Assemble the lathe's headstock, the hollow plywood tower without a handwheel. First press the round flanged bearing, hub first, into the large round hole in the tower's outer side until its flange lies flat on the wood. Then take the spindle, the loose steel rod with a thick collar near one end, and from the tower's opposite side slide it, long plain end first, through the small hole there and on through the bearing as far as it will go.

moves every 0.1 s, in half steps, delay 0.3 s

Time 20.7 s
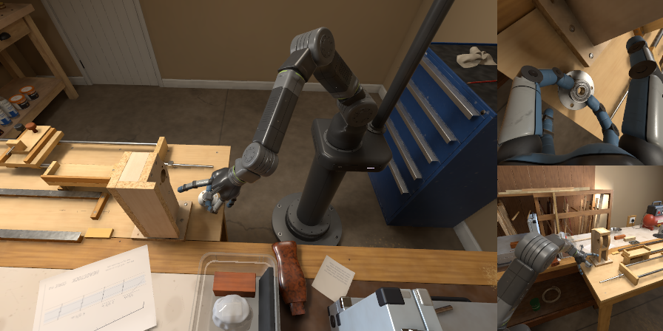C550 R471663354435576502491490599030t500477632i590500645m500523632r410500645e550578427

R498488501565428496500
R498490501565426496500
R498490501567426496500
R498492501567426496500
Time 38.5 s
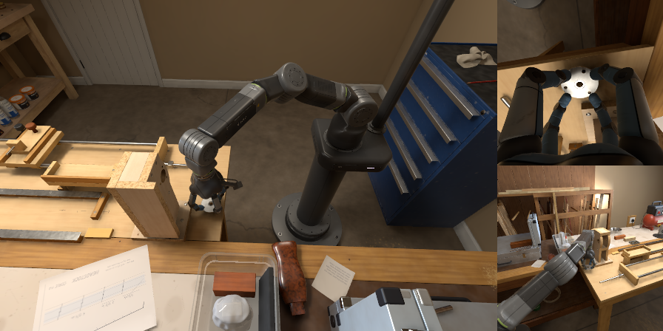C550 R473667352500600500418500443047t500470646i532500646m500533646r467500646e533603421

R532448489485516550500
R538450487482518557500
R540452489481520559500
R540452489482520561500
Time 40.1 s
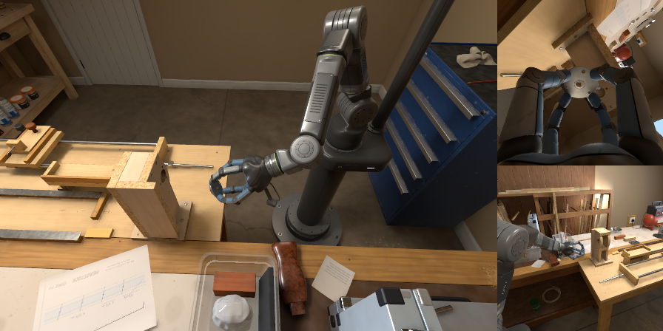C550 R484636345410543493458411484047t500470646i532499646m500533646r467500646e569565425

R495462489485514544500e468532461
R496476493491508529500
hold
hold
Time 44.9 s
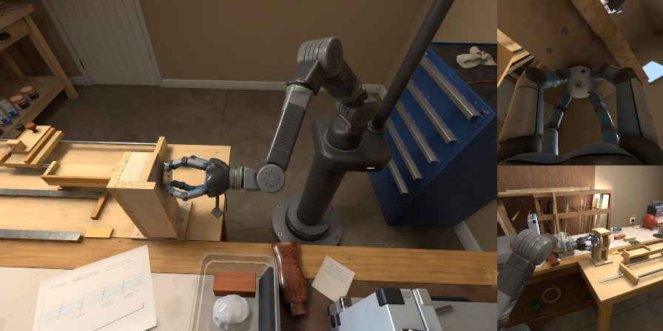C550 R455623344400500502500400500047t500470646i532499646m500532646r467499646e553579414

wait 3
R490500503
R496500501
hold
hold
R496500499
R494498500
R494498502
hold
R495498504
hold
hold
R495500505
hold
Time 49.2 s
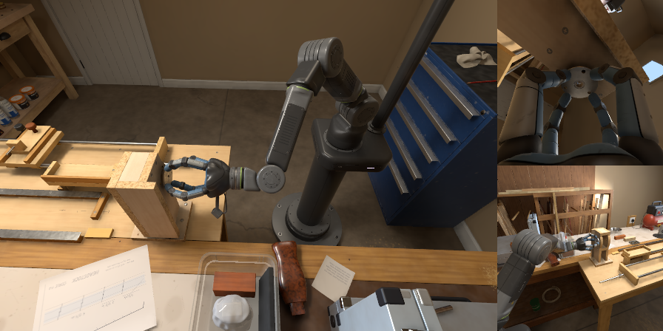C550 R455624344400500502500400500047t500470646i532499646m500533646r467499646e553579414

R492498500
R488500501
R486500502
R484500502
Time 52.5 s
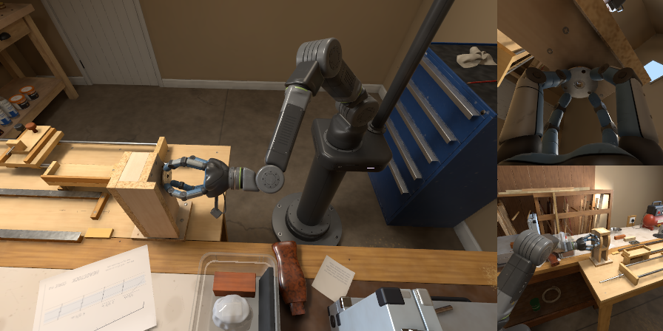C550 R454624344400500503500400500047t500470646i532500646m500533646r467500646e552580414

R499494496
hold
R499492498
R500494500
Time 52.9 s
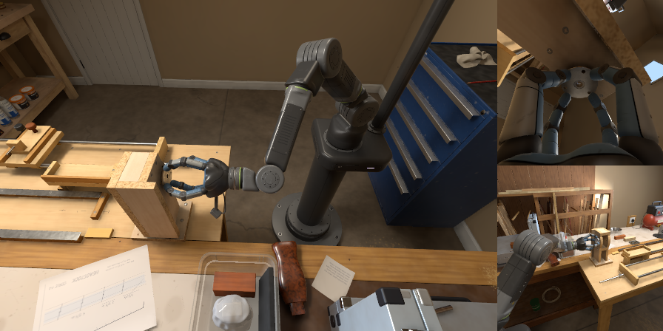C550 R454624344400501503499400500047t500470646i532499646m500532646r466499646e552580414

R499494502
R499496504
R499498504
R500500506
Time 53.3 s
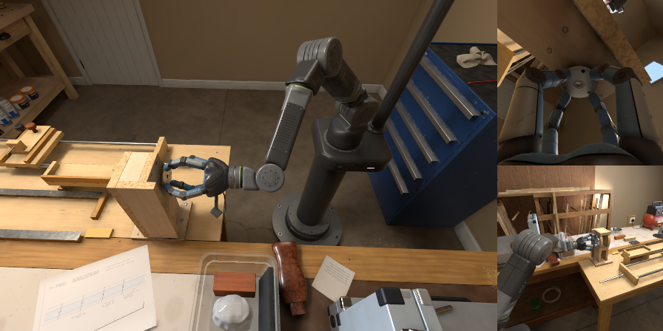C550 R454623344400501503499400500047t500469646i532499646m500532646r467499646e552579414

R500502506
R499504504
R499506504
R499508502
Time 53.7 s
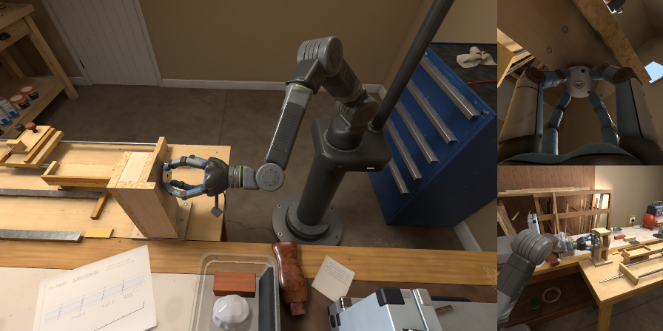C550 R454623344400501502499400500047t500469646i532498646m500532646r467499646e553579415

R500508500
R499508498
R499506496
R497502497
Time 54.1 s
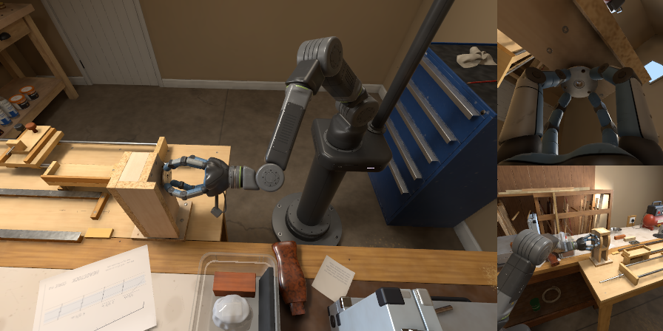C550 R454624344400500502500400500047t500469646i532499646m500532646r467499646e552579415

R493498498
R491498498
R489498499
hold
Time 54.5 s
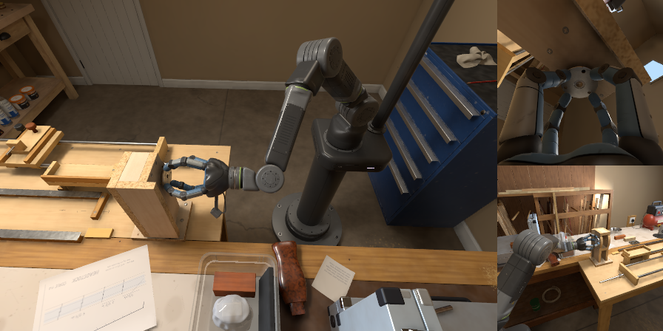C550 R454624344400500503500400500047t500470646i532499646m500533646r467500646e552579414

hold
hold
R490498501
R488498501
R484498502
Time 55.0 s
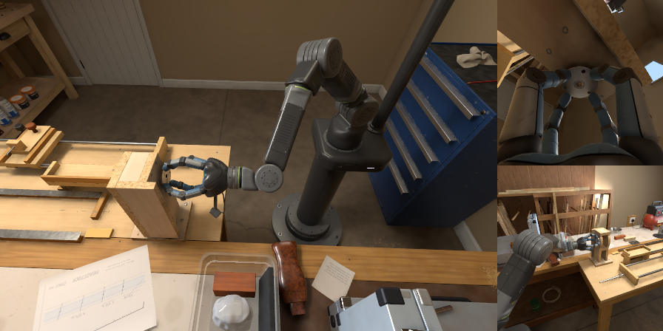C550 R453624344400501503499400500047t500470646i532499646m500532646r467499646e552579414

R484498500
R484498500
R484498500
hold
hold
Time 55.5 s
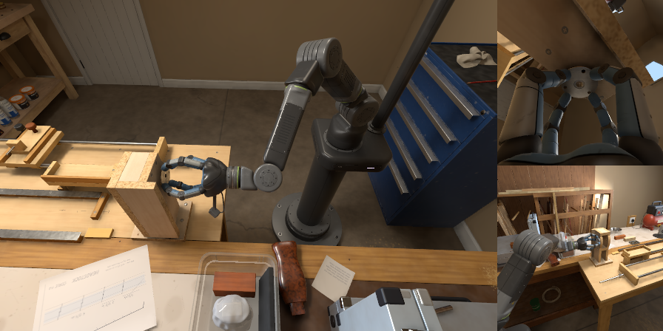C550 R453624344400501502499400500047t500470646i532499646m500532646r467499646e552580414

hold
R482498501
R478498502
R474498503
R471500502
R468500503
R466500503
R463498502
R461498502
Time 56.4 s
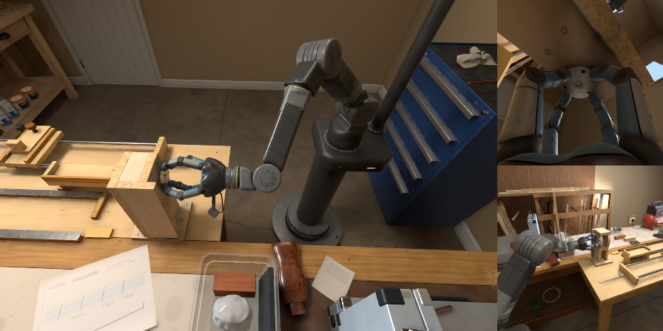C550 R452624344400501503499400500047t500470646i531499646m499532645r466499646e552580414

hold
hold
hold
R470498504
R478498504
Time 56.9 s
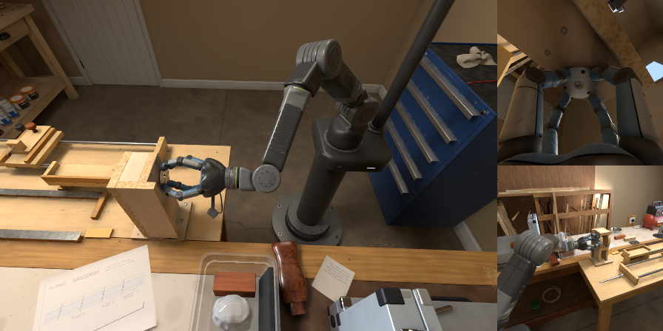C550 R452624344400501503499400499047t500470646i531499645m499532645r465499646e552580414

R487498504
R495498504
R499498502
R503498503
R505500503
R507500502
Re498500507
hold
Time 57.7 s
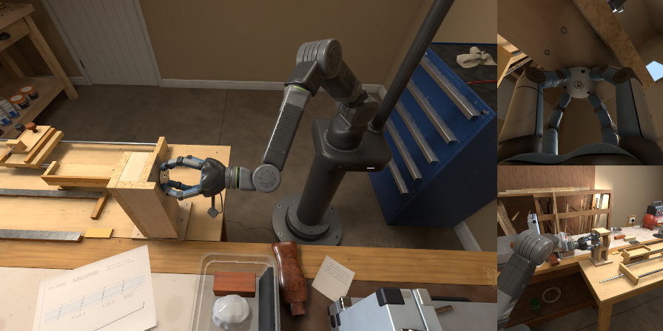C550 R452623344400501503499400500047t500469646i531499646m499532645r466499646e552580414

hold
hold
hold
hold
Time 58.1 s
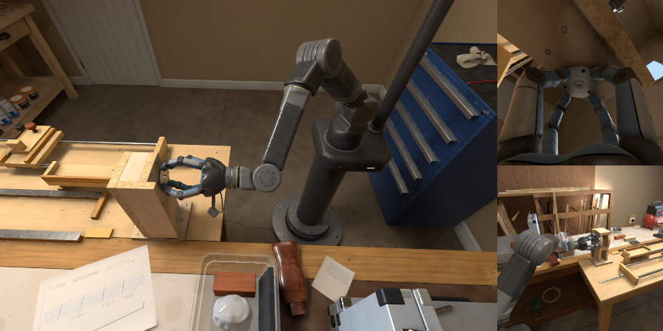C550 R452623344400501503499400500047t500469646i532499646m500532646r467499646e552580414

hold
Rt500513495i481501492m500482493r520501492
R506500500t500505498i490501496m500491497r511501496
Rt500497500i501501499m500501500r500501499
Rt500494501i505501501m500505501r496501501
Rt500493501i505501501m499506501r495502501
Rt500495501
Rt500498500m500502500r498500500
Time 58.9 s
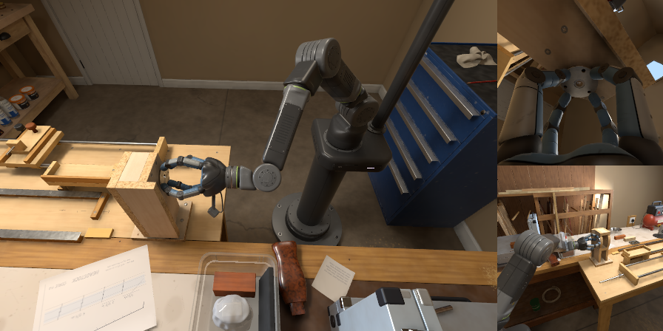C550 R452623344400501503499400500048t500468646i533499646m500532646r467499646e552580415

Ri501500500
R502500499
R506500500
R516500500
R531500500
R544502502496502499500
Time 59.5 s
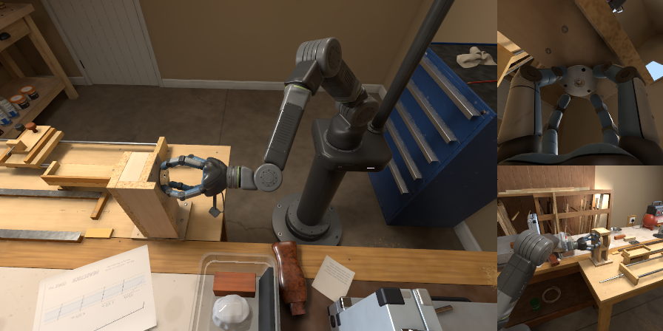C550 R453623344400501502499400500059t500463647i537500647m500537646r463500647e552580415

R554504506491506498500
R555508520478512496500
R553516535461522492500
R546522556443532489500
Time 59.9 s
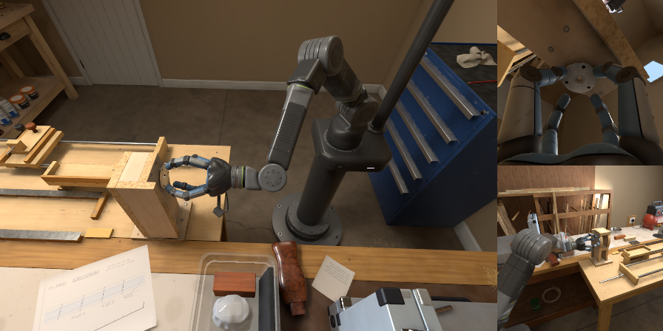C550 R457624344400501503499400500058t500463647i537500647m500537646r463500647e553578415

R538528570427542485500e497496518
R533532582416548482500e493494527
R528536588409552479500e494492537
R525536591407554480500e500486546
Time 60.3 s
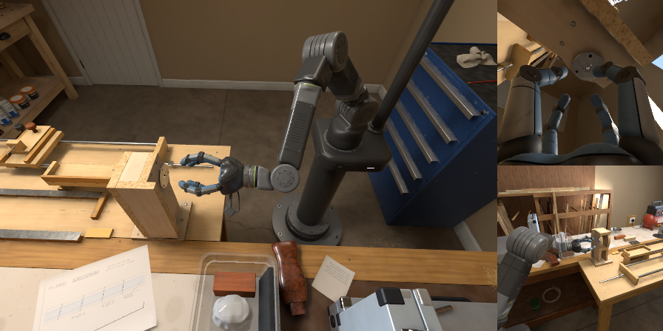C550 R465625349401505511497401517058t500463647i537500647m500537646r463500647e556576415

R521536590405556480500e504482553
R506538590405556480500e502484560
R484540585405556479500
R458544580405554479500
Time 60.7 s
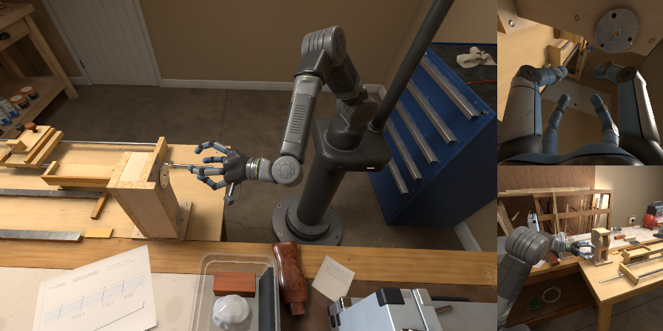C550 R470631362407524529498419559059t500463647i537500647m500537646r463500647e555574420

R434546576405554479500
R416548573405554480500
R404550572405554480500e457534576
R400550567408552482500e453544579
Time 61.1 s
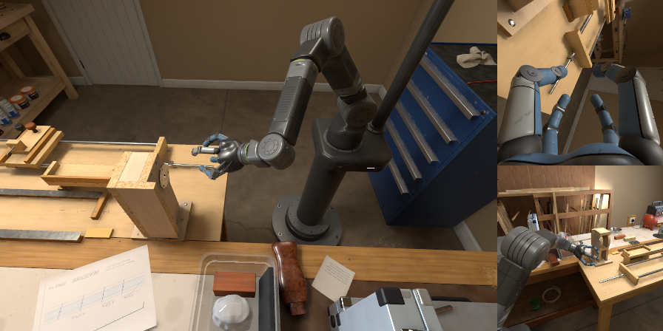C550 R469638376421550536514457589059t500463647i537500647m500537646r463500647e555572430

R404552564412550483500
R415552553423544484500
R428554541434538487500
R445552526449528489500
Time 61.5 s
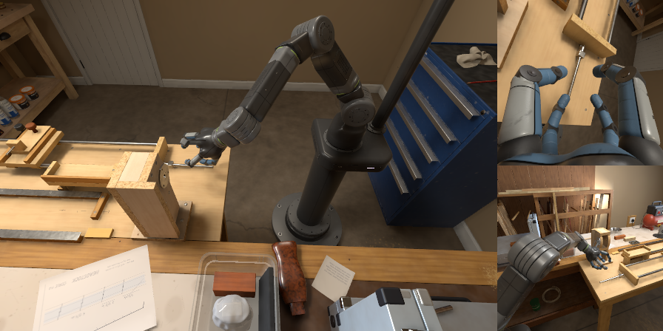C550 R457646386437573525538501592059t500463647i537500647m500537646r463500647e550576441

R459546516463520494500
R473534507476514496500
hold
R494510502494504500500
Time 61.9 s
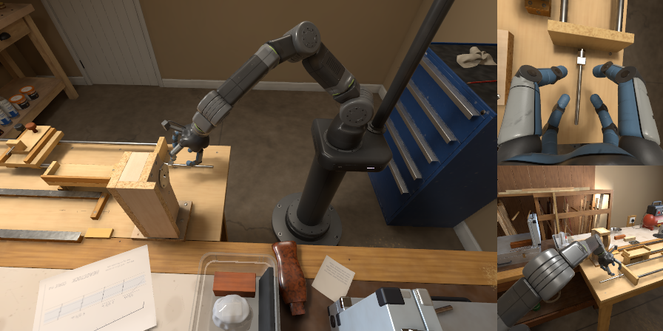C550 R445655393447584508558530576059t500463647i537500647m500537646r463500647e543584450

hold
hold
hold
R500500500
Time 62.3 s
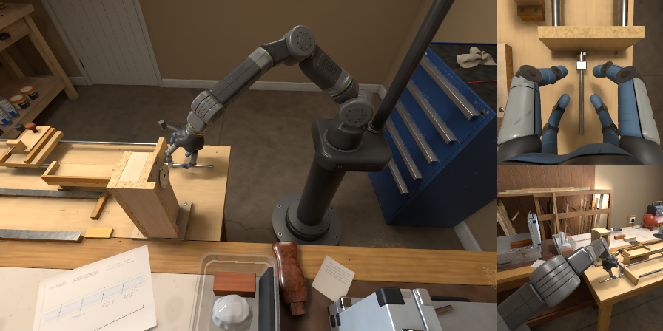C550 R442659393448586502563536569059t500463647i537500647m500537646r463500647e541587452

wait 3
R496506501t500505500i494500499m500496500r505500500
R494512500
R488520501t500505500i494500500m500496500r505500500
R486524502t500505500i495500500m500496500r505500500
R482528503m500496500r504500500
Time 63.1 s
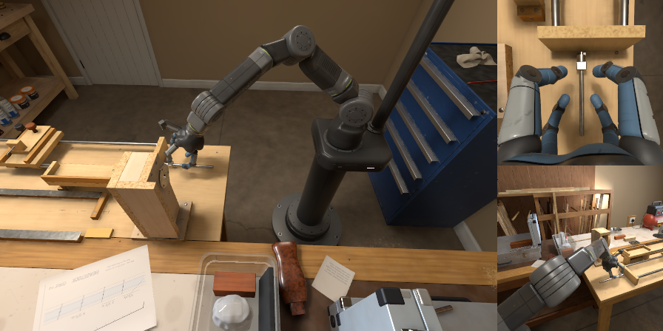C550 R442659394448586502563537568057t500463647i537500647m500537646r463500647e541587452

R482530503t500502499i497500499r503500499
R482530503t500507498i489500497m500490497r511500497
R486526502t500501500i499500500m500499500r501500500
R488522501t500505499i493500498m500494498r507500498
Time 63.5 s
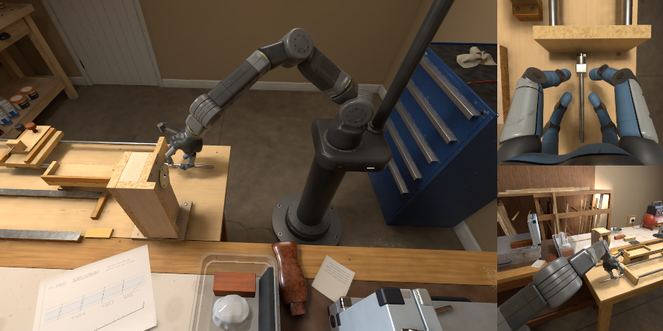C550 R440663394448586502563536568045t500470647i530500647m500531646r469500647e540589451

R490518501t500497502i505500502m500503502r496500502
R492516500t500497501
R494512500
hold
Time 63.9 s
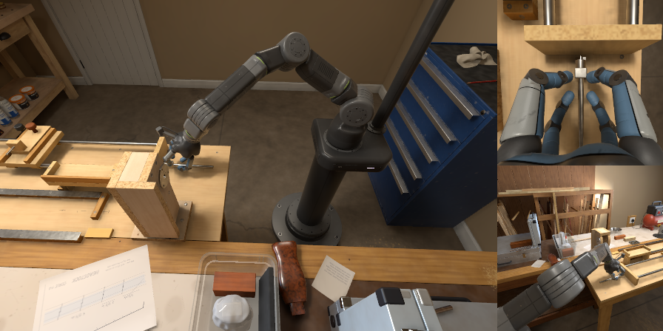C550 R437667394448586502563536569037t500474646i525500645m500526645r475500645e538592451

R498504501r499500500
hold
Rr498500500
hold
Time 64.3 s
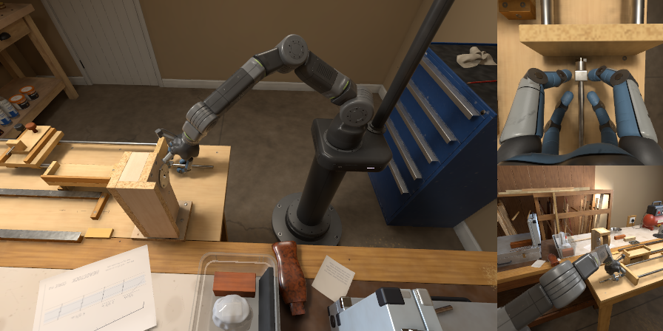C550 R436669394448586502563537568041t500471647i529500647m500528647r472500647e537593450

Rm499502500
Rt500503500i496500500m500498500r502501500
R498504501t500505500i494500500m500496500r504501500
R498506501t500505500
R498506501t500505500i494500499m500496500r504500500
Rt500505500i499500499m500496500r504500500
Rt500501500m500496501r504500501
Rm500496501r504500501
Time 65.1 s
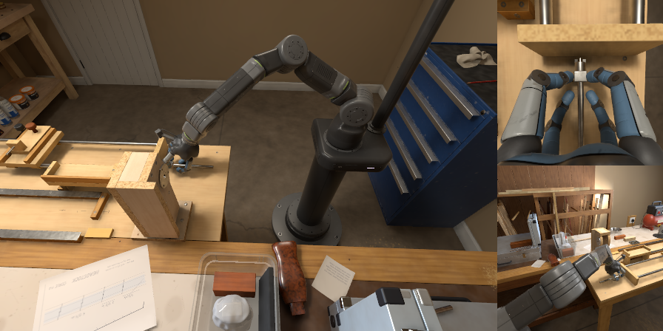C550 R436669394448586502563537568033t500476647i524500647m500524646r476500646e536594450

Rt500499499m500495500r505500500
Rm499494500r505500500
Ri500500501m499494500r506500500
Rm500499500r505500500
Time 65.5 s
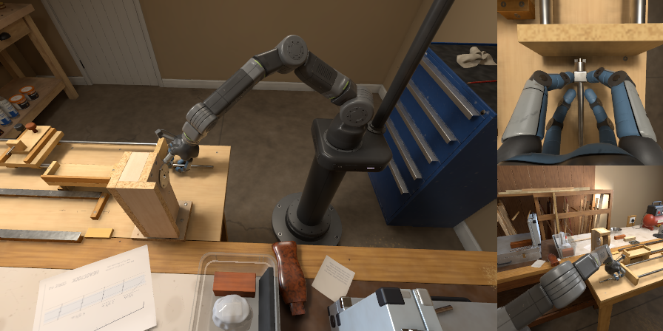C550 R436669394448585502563537568028t500476647i525500646m501520647r480500647e536594450

Rt500504498i493500497m499493496r507500496
Rt500515494i478500489m499479488r520501488
Rt500523488i467500480m499468478r530501478
Rt500518491i475498486m498475484r523503485
Rt500518491i474494485m494478486r520506487
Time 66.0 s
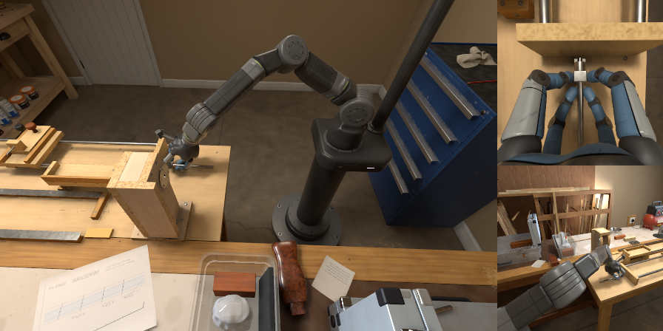C550 R436670394448586502563536568025t500476646i525500647m501517647r484499647e536594450

Rt500518490i475491485m494477485r521507486
Rt500521488i472490482m493474482r524507483
Rt500522487i470490481m493473480r526508481
Ri470489480
Ri470488480m492473480r526509481
hold
Ri470486480r526510481
R502498499
R502494499i470484480m491473480r526511481
R502488499
R502480499t500520488i471495480m496471477r528504477
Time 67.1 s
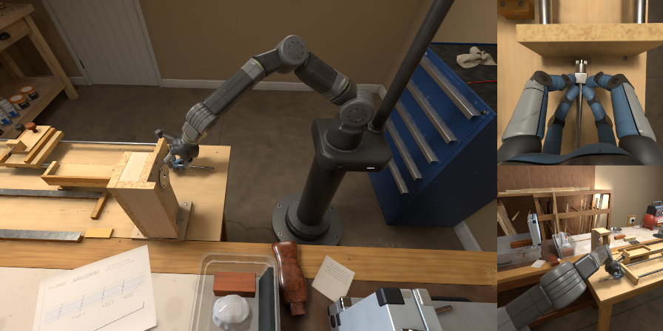C550 R436669394448586502563537568013t500480645i519505644m504510644r491496644e536594450

R502472501
R502466501
R502466501i473493482r525507480
R502470499t500517490i481496488m502475481r517505488
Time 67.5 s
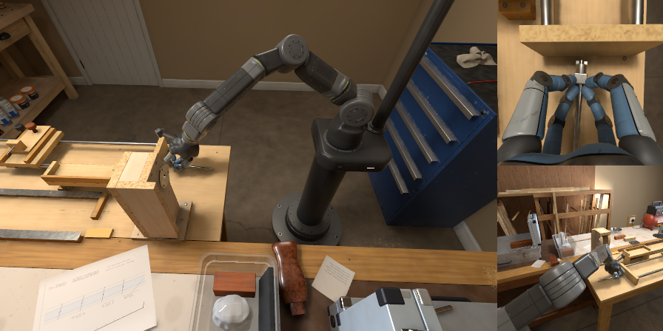C550 R436667394448586502563536569012t500482644i516507643m503510644r493493642e537593450

R502480499
Rt500496504i510496508m504504505r489505510
Rt500497504i508496508m504503505r490504510
Rt500498503m504501503r491504508
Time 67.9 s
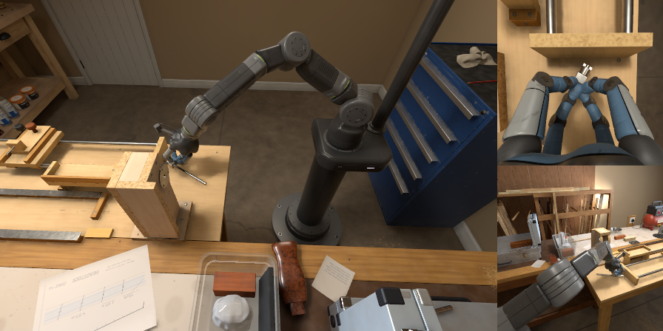C550 R437663394448586502563537568005t500485643i507504639m496505642r501496637e538591450

Rt500503501i500498502m502496500r497503504
Rt500505500i496499500m500494499r503502501
Rt500505500i495500500
Rt500505500i495500500
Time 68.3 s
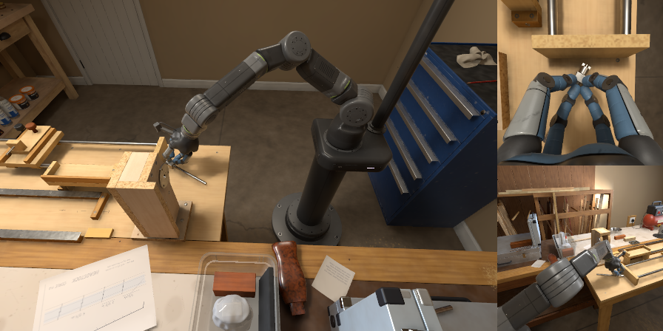C550 R437662394448586502563537568011t500482647i515500647m500509647r492498646e538591451

Rt500505500i495500500
Rt500497500i505500500m499507501r502502498
Rt500491498i507500500r509501494
Rm499507500r514501492
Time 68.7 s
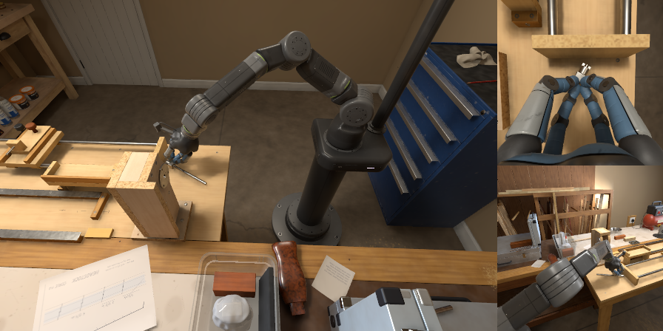C550 R437662394448586502563537568006t500487647i511500647m501509648r493498648e538591450

Rt500490500i507500500m500507500r514501492
Ri507500500m500507500r513500491
Ri507500499m500507500r510500492
Ri507500499m500507499r507500493
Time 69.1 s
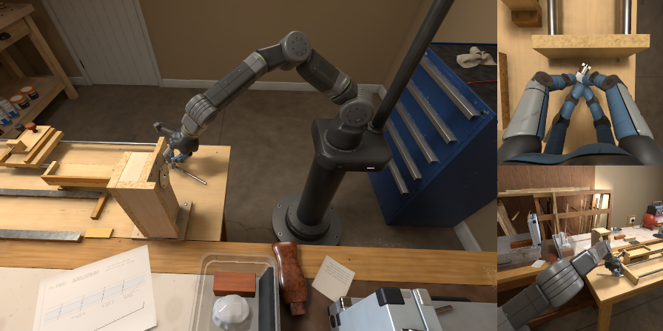C550 R437662394448586502563537568020t500479646i517500647m500515649r502500642e538591450

Ri507500499m500507499r505500494
Ri509500500m500504499r503500495
Ri510500501m500502499r503500495
Ri511500501m500500499r503500495
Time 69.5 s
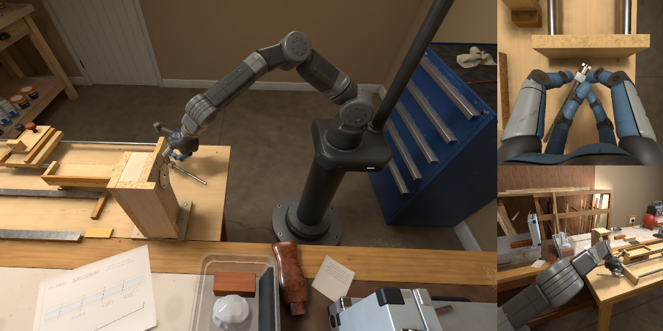C550 R437662394448586502563537568033t500474647i525500646m500523648r513500633e538591450

Ri511500501r502500495
Ri511500500r502500495
Ri511500500r502500495
Ri510500500r502500495
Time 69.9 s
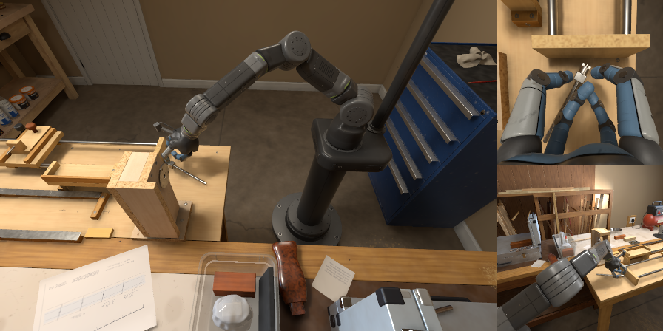C550 R437662394448586502563537568035t500474647i536500647m500525647r517500627e538591450

Ri505500500r501500498
R505500495505496496500i504500500r501500498
R509500489512492492500r501500498
R517502481523486485500
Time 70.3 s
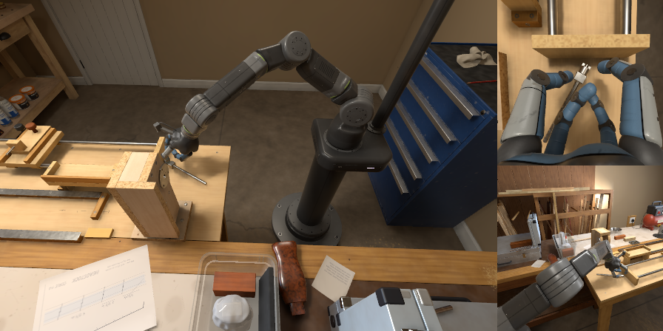C550 R437662394448586502563537568035t500474647i548500647m500525647r519500621e538591450

R522502475530482481500r501500498
R527502470533478478500r500500498
R528502467535478476500r500500498
R527502470533480478500r500500498
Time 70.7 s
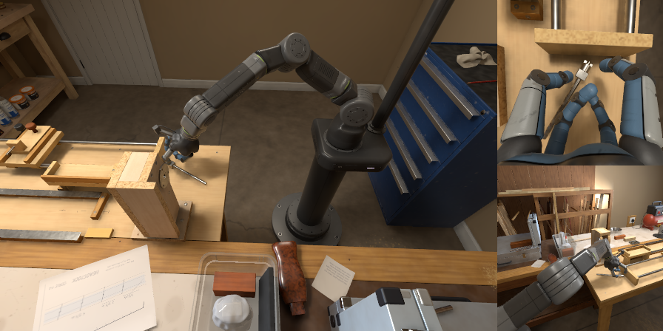C550 R438662393452587506561529573035t500474647i550500647m500525647r520500619e538592449

R522502473528482482500r501500498
R516500483519488486500r501500498
Rr501500498
R503502497505498496500r500500498
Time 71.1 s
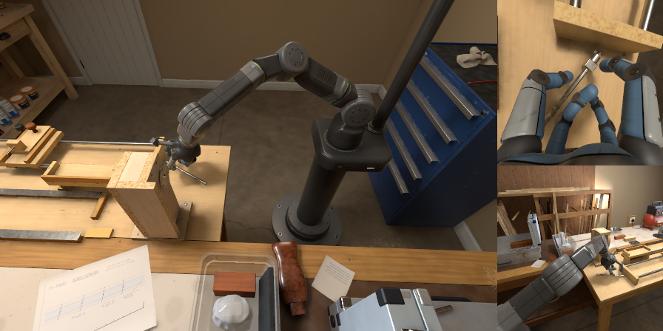C550 R443663388461591517555508583035t500474647i550500647m500525647r520500617e535595440

Rr500500498
Rr500500498
Rr500500498
Rr500500498
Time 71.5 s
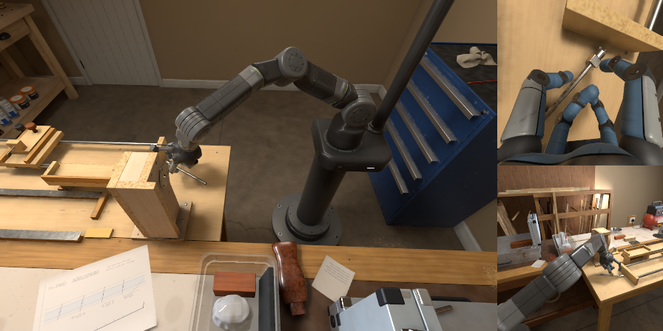C550 R444663387465591521552500586035t500474647i550500647m500525647r521500615e534597435

Rr500500498
Rr500500498
Rr500500498
Rr500500498
Rr500500498
Rr500500498
Rr500500498
Rr500500498
R498504501r500500498
R496510501r500500498
R495518504r500500498
R493524504r500500498
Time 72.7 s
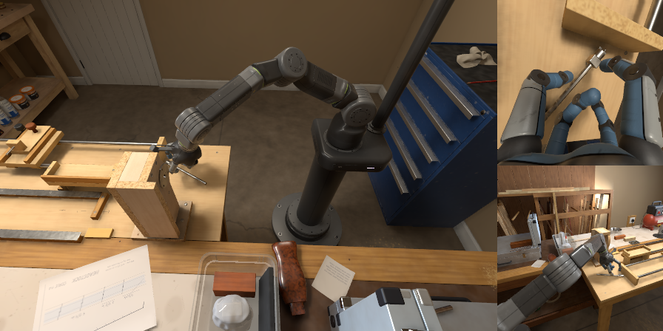C550 R444663387464591521552500586035t500474647i550500647m500525647r522500607e534597435

R491528507500502500500r500500498
R491530507r500500498
R491526507r500500498
R493522504r500500498
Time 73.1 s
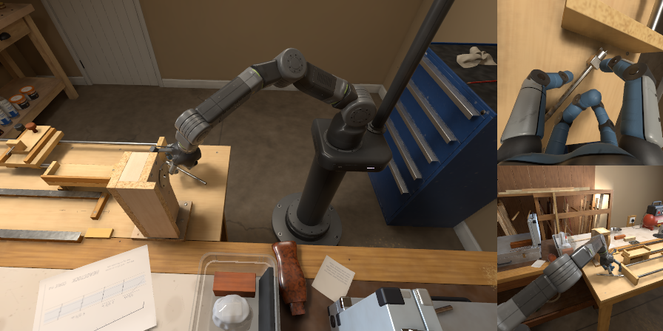C550 R443665387464591521552500586035t500474647i550500647m500525647r522500605e533598435

R495516504r500500498
R497514503r500500498
Rr500500498
Rr500500498
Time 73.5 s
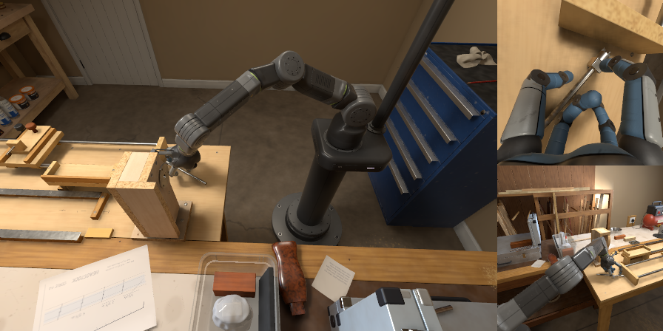C550 R442669388465591522552500585035t500474647i550500647m500525647r522500602e532600435

Rr500500498
Rr500500498
Rr500500498
Rr500500498
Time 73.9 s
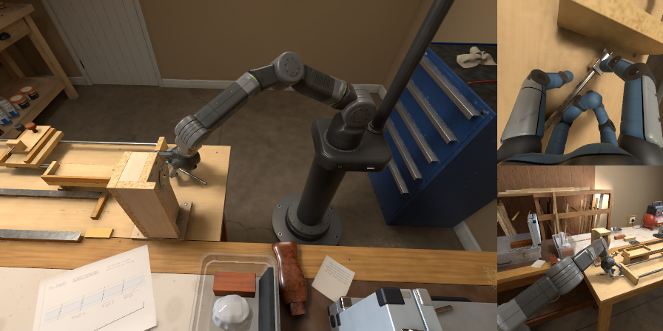C550 R442671389465591522552500585035t500474647i550500647m500525647r522500600e532600435

Rt500504501m500497501r500500498
Rr500500498
hold
Rt500504501m500497501r499500498
Rt500504500m500497500
Rt500505500m499497500r499500498
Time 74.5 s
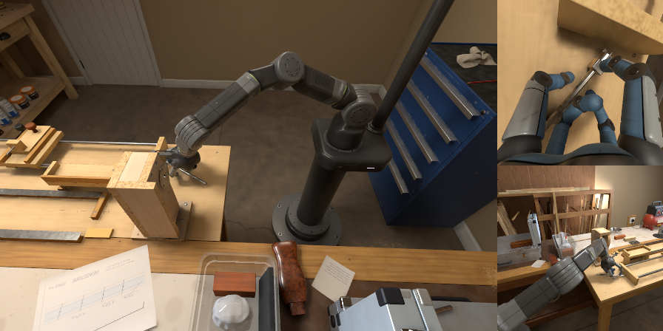C550 R442671389465591522552500585030t500477648i550500647m500524648r521500597e532600435

Rt500505500m499497500
Rt500505500m499497500
Rt500505499
Rt500505500
